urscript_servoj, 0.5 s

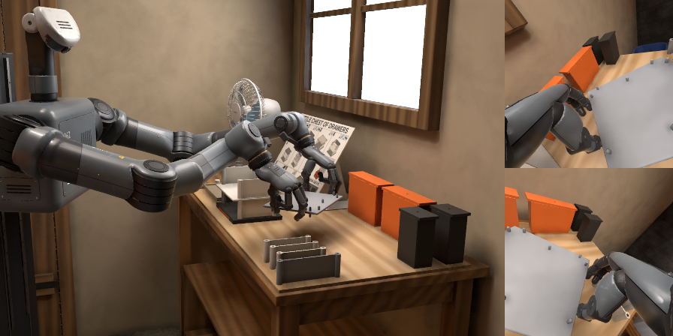R joints 72 18 -65 84 34 -95 107, 645 76 856, 9 16 -98, 86 -52 -1, 50, tips 16 13 123, 27 80 125, 6 80 125, -13 40 67. L joints 51 43 -22 71 62 -73 5, 732 279 857, -7 -17 -98, -96 29 2, 50, tips 16 -13 123, 27 -80 124, 6 -80 124, -13 -40 67. Torso joints 514. Base. Camera 656 -1287 1262, -7 97 -21, 100 8 1
servoj([1.2528, 0.3226, -1.1348, 1.4593, 0.5992, -1.6553, 1.8640]) # right
rq_move(121) # right
set_thumb([0.016, 0.013, 0.123]) # right
set_index([0.027, 0.080, 0.125]) # right
set_middle([0.006, 0.080, 0.125]) # right
set_ring([-0.013, 0.040, 0.067]) # right
servoj([0.8859, 0.7514, -0.3784, 1.2381, 1.0895, -1.2691, 0.0791]) # left
rq_move(122) # left
set_thumb([0.016, -0.013, 0.123]) # left
set_index([0.027, -0.080, 0.124]) # left
set_middle([0.006, -0.080, 0.124]) # left
set_ring([-0.013, -0.040, 0.067]) # left
set_torso([0.514])
set_base([0.000, 0.000, 0.0000])

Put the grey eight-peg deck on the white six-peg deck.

servoj([1.3717, 0.3136, -1.0527, 1.5012, 0.7095, -1.6850, 1.7219]) # right
rq_move(120) # right
set_thumb([0.020, 0.013, 0.123]) # right
set_index([0.027, 0.081, 0.124]) # right
set_middle([0.006, 0.080, 0.124]) # right
servoj([0.7818, 0.9226, -0.2453, 1.5432, 1.0949, -1.4345, 0.3318]) # left
rq_move(123) # left
set_thumb([0.019, -0.013, 0.124]) # left
set_index([0.027, -0.079, 0.125]) # left
set_middle([0.006, -0.080, 0.125]) # left
